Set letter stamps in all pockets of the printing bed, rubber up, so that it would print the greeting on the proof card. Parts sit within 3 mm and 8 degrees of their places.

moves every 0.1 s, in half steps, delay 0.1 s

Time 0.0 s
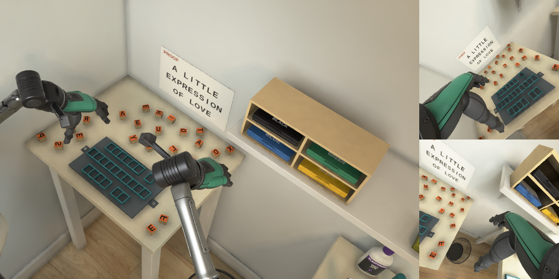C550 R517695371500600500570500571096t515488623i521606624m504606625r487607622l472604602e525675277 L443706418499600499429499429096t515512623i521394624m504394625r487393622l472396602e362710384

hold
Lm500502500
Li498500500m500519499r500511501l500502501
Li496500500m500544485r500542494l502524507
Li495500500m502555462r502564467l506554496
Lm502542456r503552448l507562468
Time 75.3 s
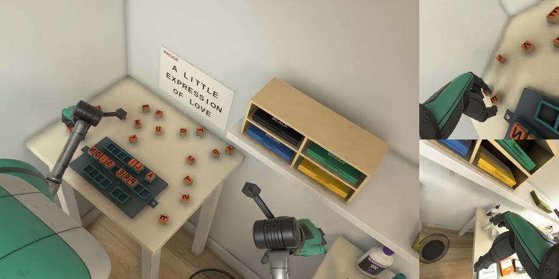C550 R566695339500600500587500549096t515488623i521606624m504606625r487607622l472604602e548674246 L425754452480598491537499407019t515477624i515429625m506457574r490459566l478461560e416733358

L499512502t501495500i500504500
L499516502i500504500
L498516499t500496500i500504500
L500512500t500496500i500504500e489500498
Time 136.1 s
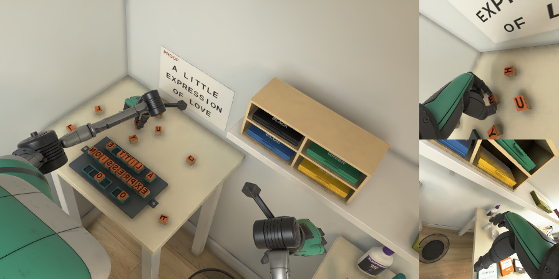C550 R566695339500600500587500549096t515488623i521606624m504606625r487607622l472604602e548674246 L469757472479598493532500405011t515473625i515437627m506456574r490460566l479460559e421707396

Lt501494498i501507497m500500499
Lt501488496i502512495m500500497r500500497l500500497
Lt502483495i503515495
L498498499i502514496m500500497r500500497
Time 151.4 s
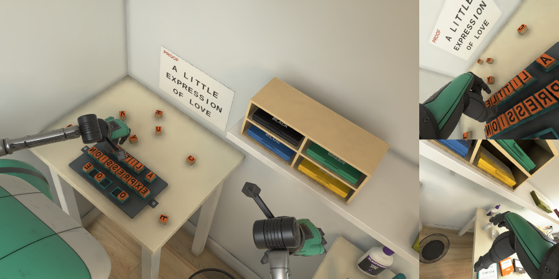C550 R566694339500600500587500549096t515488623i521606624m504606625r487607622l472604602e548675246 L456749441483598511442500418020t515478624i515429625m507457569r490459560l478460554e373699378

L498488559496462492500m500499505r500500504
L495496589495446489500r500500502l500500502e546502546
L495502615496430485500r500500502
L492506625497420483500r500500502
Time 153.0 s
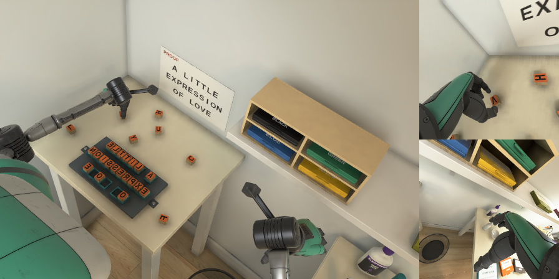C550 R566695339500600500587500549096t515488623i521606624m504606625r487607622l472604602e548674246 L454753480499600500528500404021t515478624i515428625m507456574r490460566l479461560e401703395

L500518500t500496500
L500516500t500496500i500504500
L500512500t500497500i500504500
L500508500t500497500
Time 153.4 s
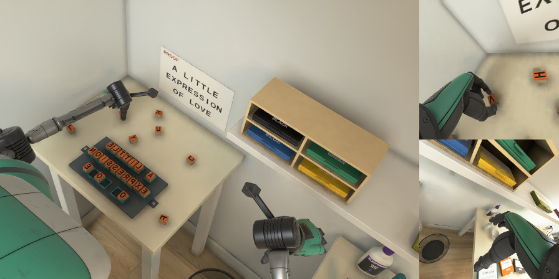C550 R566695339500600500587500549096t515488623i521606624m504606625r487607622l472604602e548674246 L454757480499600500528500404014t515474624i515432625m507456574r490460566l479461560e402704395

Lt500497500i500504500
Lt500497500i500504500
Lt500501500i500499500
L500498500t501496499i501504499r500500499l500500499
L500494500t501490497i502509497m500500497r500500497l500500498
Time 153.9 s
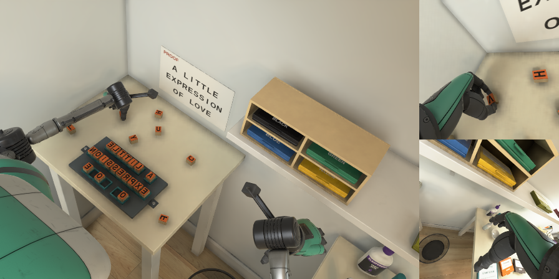C550 R566695339500600500587500549096t515488623i521606624m504606625r487607622l472604602e548674246 L454757481499600500528500404012t515472624i515434625m507456574r490460566l479461560e402705395

L500486500t501486496i502513496l501500497
L498476499m500500497r500500497
L498468499m500500497r500500497l501499497
L499464494500510500500i501512497m500500497r500500497
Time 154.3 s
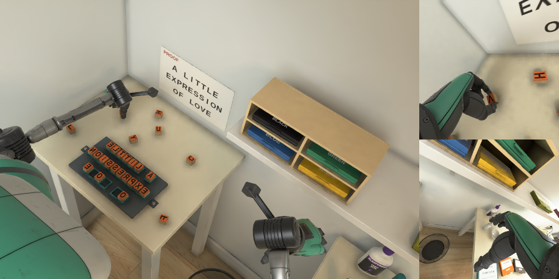C550 R566695339500600500587500549096t515488623i521606624m504606625r487607622l472604602e548674246 L454755480499600500528500404009t515470624i516436625m507456571r490460563l479461557e402704395

L499464487500522500500m500500497r500500497l500500498e466478501
L494468477500542500500m500500497r500500497l500500498
L492474466498560499500
L491486456497578501500i502512496m500500497r500499497l500499498
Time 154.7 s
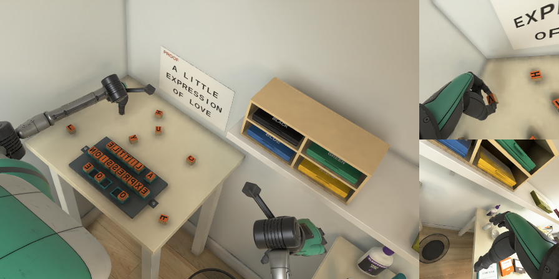C550 R566695339500600500587500549096t515488623i521606624m504606625r487607622l472604602e548674246 L454748478499600500513500401009t515470624i515436625m507456567r490460560l479461554e395700394

L491494453500590500500
L490498450500594500500m500500497l500499498
L490498450498594499500
L490498450498594499500m500499498r499499499l500499499
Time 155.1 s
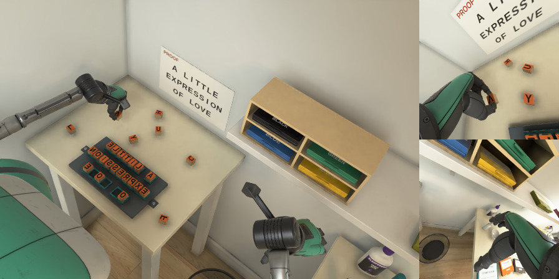C550 R566695339500600500587500549096t515488623i521606624m504606625r487607622l472604602e548674246 L452746468499600500454499411009t515470624i515436625m507456564r490459557l479460552e381698387

L490500450498594499500
L489502449498596499500
L489502449498596499500r500498499l500499500
L490502450498596499500
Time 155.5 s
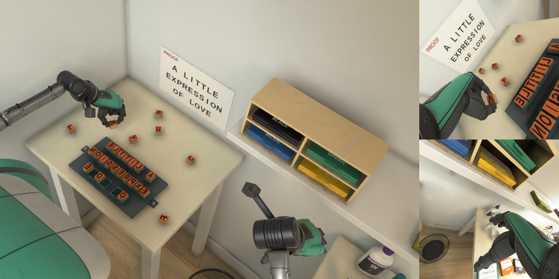C550 R566695339500600500587500549096t515488623i521606624m504606625r487607622l472604602e548674246 L450746458498600500409499459009t515470624i515436625m507455562r490459556l478459551e377696385

L491500448498596499500
L491500448497596501500
L491500448497596501500
L489502449497596501500
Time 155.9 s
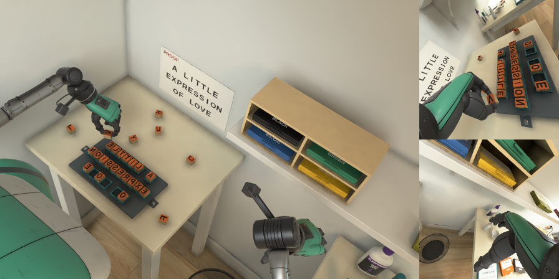C550 R566695339500600500587500549096t515488623i521606624m504606625r487607622l472604602e548674246 L448746446499600501406499534009t515470624i515436625m507455562r490457556l478458551e381693390

L489502449497596501500
L489500449497596501500e524464536
L490498447499596502500e520462531
L488500446498594503500e520462528
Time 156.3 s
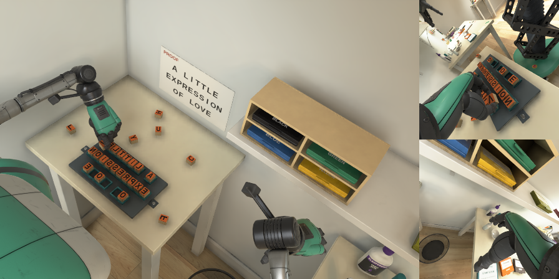C550 R566695339500600500587500549096t515488623i521606624m504606625r487607622l472604602e548674246 L447746437501600501441500581009t515470624i515436625m507455562r490457556l478458551e385689395

L489498449498594503500e520452528
L487500448499596502500e519440530
L489498449499594502500
L489504452499586502500
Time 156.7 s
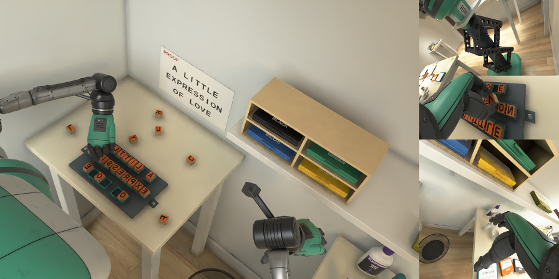C550 R566694339500600500587500549096t515488623i521606624m504606625r487607622l472604602e548674246 L444746425500600501514499599009t515470624i515436625m507455562r490457556l478458551e389677402

L493504461497572501500
L494506474498552499500
L494504484500532500500
L497502491500516500500
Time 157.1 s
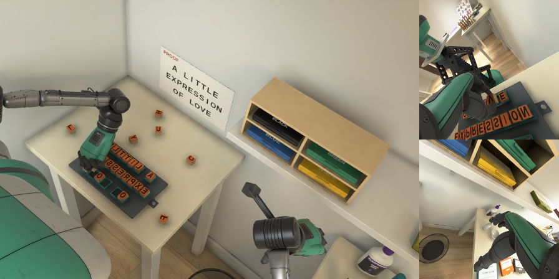C550 R566695339500600500587500549096t515488623i521606624m504606625r487607622l472604602e548674246 L443747418500600500557500582009t515470624i515436625m507455562r490457556l478458551e390673403

hold
L500500500
hold
hold
L501504498500498500500
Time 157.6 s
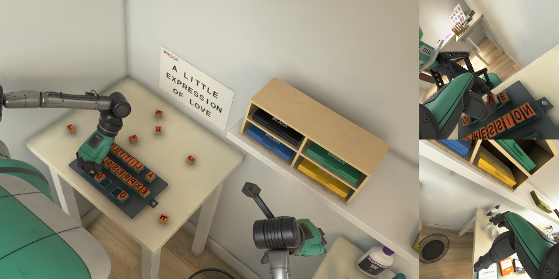C550 R566695339500600500587500549096t515488623i521606624m504606625r487607622l472604602e548674246 L443747418500600500561500580009t515470624i515436625m507455562r490457556l478458551e390673403

L501508498500496500500
L501510498
L500510500
L500510500
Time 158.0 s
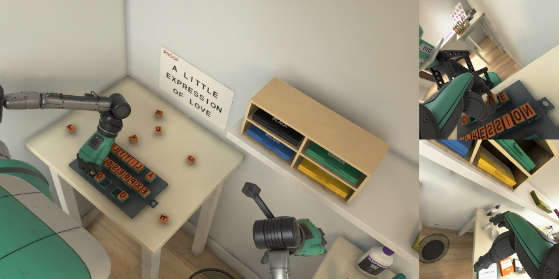C550 R566695339500600500587500549096t515488623i521606624m504606625r487607622l472604602e548674246 L443749417500600500559500581009t515470624i515436625m507455562r490457556l478458551e391674403

L498510499
L500510500
L500510500
L500510500
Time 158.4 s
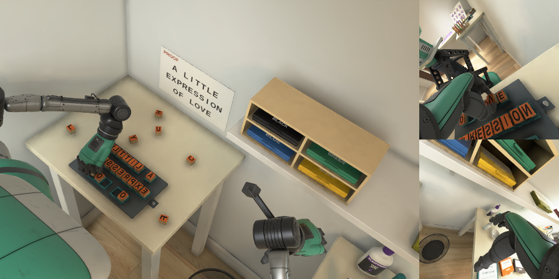C550 R566695339500600500587500549096t515488623i521606624m504606625r487607622l472604602e548674246 L443751417500600500559500581009t515470624i515436625m507455562r490457556l478458551e391676403

L500512500
L500510500
L500510500
hold
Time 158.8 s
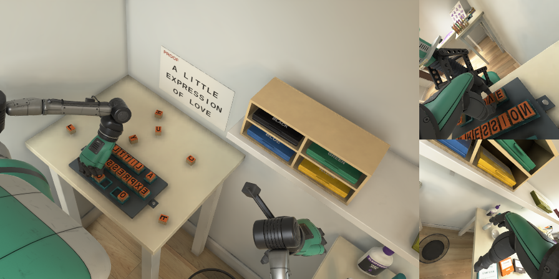C550 R566695339500600500587500549096t515488623i521606624m504606625r487607622l472604602e548674246 L443753417500600500559500581009t515470624i515436625m507455562r490457556l478458551e391679402

hold
hold
hold
Le497518493
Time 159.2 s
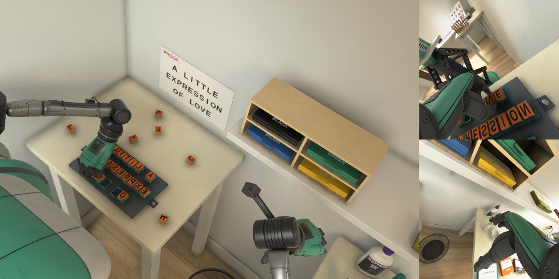C550 R566695339500600500587500549096t515488623i521606624m504606625r487607622l472604602e548674246 L443754417500600500559500581009t515470624i515436625m507455562r490457556l478458551e391680402

Le496534488
Lt501493498i501507498
L498502499t500499500i500501500
Lt500501500i500499500
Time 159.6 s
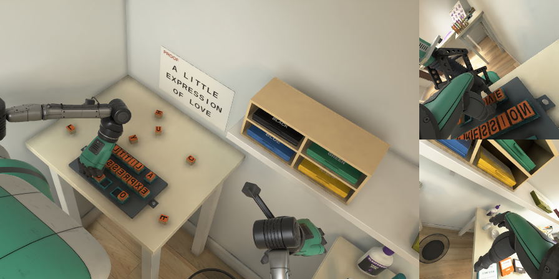C550 R566695339500600500587500549096t515488623i521606624m504606625r487607622l472604602e548674246 L443754417500600500559500581010t515471624i515436625m507455562r490457556l478458551e390684400

Lt500501500i500498500e503486507
L500498500t500502500i500498500
L500490500t500502500i500497500e503474509
L501482498t500505500i500495500m500501504r500501502l500501501e505468511
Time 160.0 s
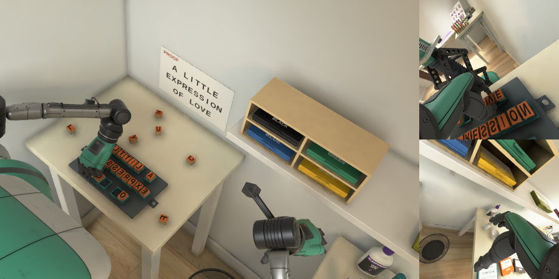C550 R566695339500600500587500549096t515488623i521606624m504606625r487607622l472604602e548675246 L443754417500600500559500581013t515473624i515434625m507455562r490457556l478458551e391682401

L500474500t500505500m500502507r500502506l501502505e504454512
L497472501500496500500i500496500m499502508r500501505l500501503e502448511
L495474504500488500500m499500506r500501503l501502505
L494482508499472502500m499499505r500502504l500500503
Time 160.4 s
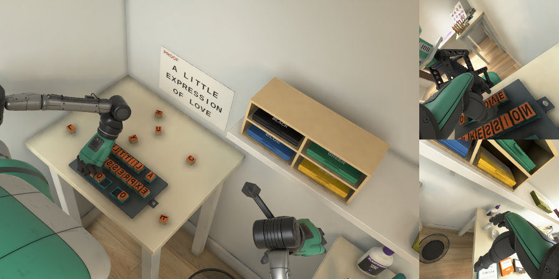C550 R566694339500600500587500549096t515488623i521606624m504606625r487607622l472604602e548674246 L443749418500600500558500582020t515478624i515429625m506457570r490459561l478460555e391671404

L492492516501452503500m500500502
L487498523501434503500m500500502r500501503l500500502
L482500527502420504500r500500502e465554466
L481500528501412506500e464548464
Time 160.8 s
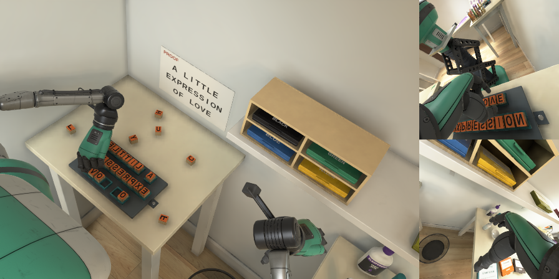C550 R566695339500600500587500549096t515488623i521606624m504606625r487607622l472604602e548674246 L441747420498600500531501595021t515478624i515427625m506457573r490461564l478460558e387677400

L483500529501408506500r500499501l501500501e465544462
L483500529499408504500r500499501e466540460
L483500529499410504500l501501501e466532458
L481500531498410503500e465530455
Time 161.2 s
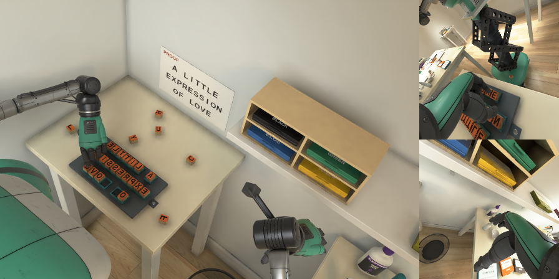C550 R566694339500600500587500549096t515488623i521606624m504606625r487607622l472604602e548674246 L437747427495600497460500591021t515478624i515427625m506457573r490460566l479460559e378688391

L481500531498410503500e466532450
L480500530498410503500e470540444
L483498529498410503500
L481498528498410503500
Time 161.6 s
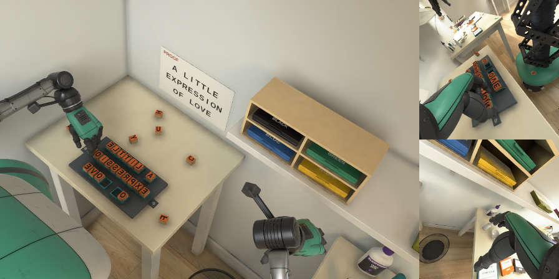C550 R566694339500600500587500549096t515488623i521606624m504606625r487607622l472604602e548674246 L433747433496600492413500548021t515478624i515427625m506457573r490460566l479461560e372695380

L480500530497408501500
L480500530497408501500
L480500530497410501500
L481500528496410499500e479514445
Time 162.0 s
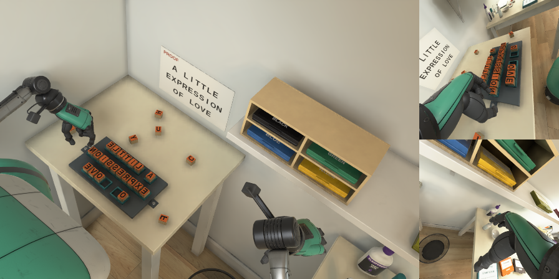C550 R566695339500600500587500549096t515488623i521606624m504606625r487607622l472604602e548674246 L429748439501599489401499485021t515478624i515427625m506457573r490460566l479461560e368701368

L479500527497410498500e481510449
L479500527497410498500
L481498528499408497500
L482500527499408497500
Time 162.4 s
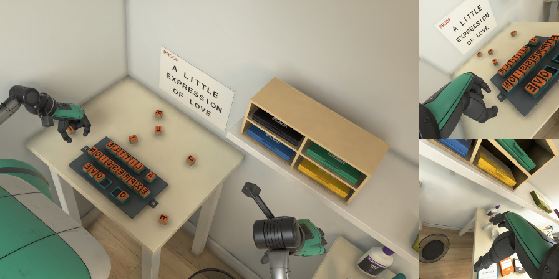C550 R566695339500600500587500549096t515488623i521606624m504606625r487607622l472604602e548675246 L425748445508599489425499434021t515478624i515427625m506457573r490460566l479461560e365702361

L480500525498410496500
L482500527498410496500
L482500527499408497500
L483502525501408498500
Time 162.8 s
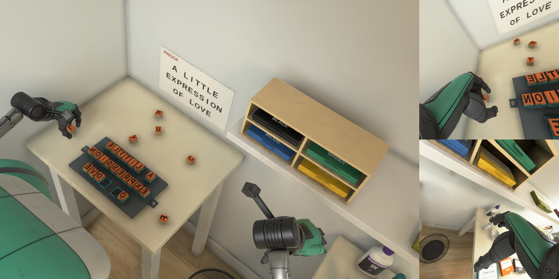C550 R566694339500600500587500549096t515488623i521606624m504606625r487607622l472604602e548674246 L421748451516599497488499401021t515478624i515427625m506457573r490460566l479461560e369710355

L482504527501408498500
L483510525502412497500
L485518522501420498500
L489522517501436498500e546524529
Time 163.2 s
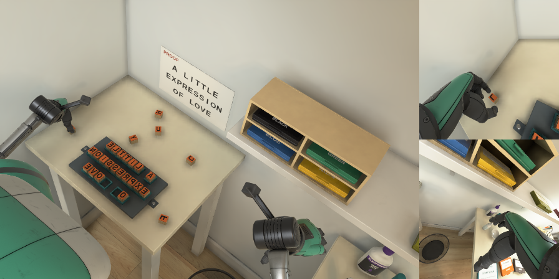C550 R566695339500600500587500549096t515488623i521606624m504606625r487607622l472604602e548674246 L417749457517598510549500413021t515478624i515427625m506457573r490460566l479461560e380719358

L494522513500456500500
L498518506500474500500
L499510502
hold
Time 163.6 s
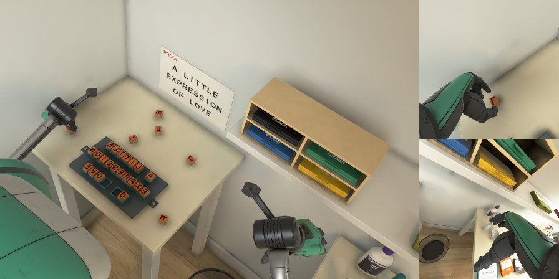C550 R566695339500600500587500549096t515488623i521606624m504606625r487607622l472604602e548674246 L416753459514598515572500430021t515478624i515427625m506457573r490460566l479461560e385721361

hold
hold
L503506499t500496500i500504500
L503514499497500501500
L501518498
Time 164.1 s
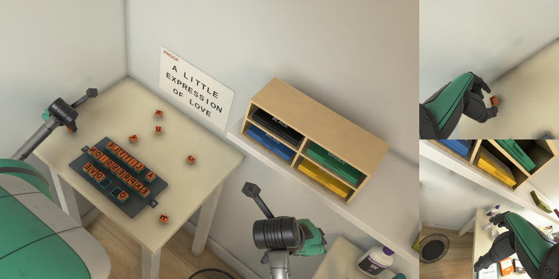C550 R566695339500600500587500549096t515488623i521606624m504606625r487607622l472604602e548674246 L416754459514598515572500430018t515476624i515429625m506457573r490460566l479461560e385721361

L500516500t500497500i500504500
L500512500
L500508500t500497500i500504500
Lt500497500i500504500
